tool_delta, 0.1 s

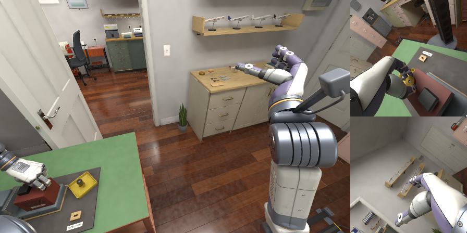R 210 114 363, -42 -17 89, 90 -20 38, 96, tips 15 -12 123, 21 106 124, 4 106 125, -13 107 122, -28 104 102. L -580 623 289, 1 100 0, -99 0 15, 22, tips 18 -27 125, 23 -64 125, 5 -65 125, -9 -41 57, -22 -41 52. Base. Camera 779, 0 63 77, 100 0 0

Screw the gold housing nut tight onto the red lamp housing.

R500501500 L499499497500500500508t499506499i500492500m500492500r500501501l500500501 B500500500
